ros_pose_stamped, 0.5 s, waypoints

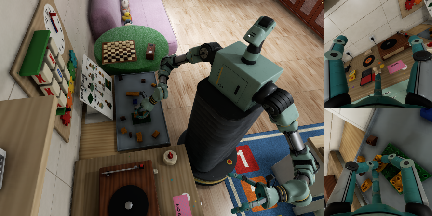R 484 -353 68, 65 -25 -72, -67 27 -69, 16, tips 0 -7 140, 20 5 144, -20 4 144. L 449 379 348, 84 -53 -7, -53 -85 3, 142, tips 0 82 147, 71 -41 147, -71 -41 147. Base. Camera 802 335 1138, -36 -47 -80, -82 57 3
right_pose: {position: {x: 0.4837, y: -0.3533, z: 0.0678}, orientation: {x: -0.518, y: 0.769, z: -0.309, w: 0.212}}
right_gripper: {position: 0.0163}
right_thumb: {thumb_x: 0.0000, thumb_y: -0.0067, thumb_z: 0.1395}
right_index: {index_x: 0.0205, index_y: 0.0047, index_z: 0.1438}
right_middle: {middle_x: -0.0204, middle_y: 0.0038, middle_z: 0.1439}
left_pose: {position: {x: 0.4491, y: 0.3790, z: 0.3477}, orientation: {x: 0.706, y: -0.193, z: 0.652, w: 0.198}}
left_gripper: {position: 0.1421}
left_thumb: {thumb_x: 0.0000, thumb_y: 0.0820, thumb_z: 0.1466}
left_index: {index_x: 0.0711, index_y: -0.0410, index_z: 0.1465}
left_middle: {middle_x: -0.0711, middle_y: -0.0410, middle_z: 0.1465}
base: {forward: 0.0000, left: 0.0000, turn_left: 0.000}

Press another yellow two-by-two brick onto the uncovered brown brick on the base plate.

right_pose: {position: {x: 0.4839, y: -0.3540, z: 0.0664}, orientation: {x: -0.518, y: 0.769, z: -0.309, w: 0.212}}
right_gripper: {position: 0.0013}
right_thumb: {thumb_x: 0.0000, thumb_y: -0.0104, thumb_z: 0.1410}
right_index: {index_x: -0.0111, index_y: 0.0019, index_z: 0.1273}
right_middle: {middle_x: 0.0115, middle_y: 0.0013, middle_z: 0.1270}
left_pose: {position: {x: 0.4494, y: 0.3791, z: 0.3475}, orientation: {x: 0.706, y: -0.192, z: 0.651, w: 0.199}}
base: {forward: 0.0003, left: 0.0006, turn_left: 0.000}
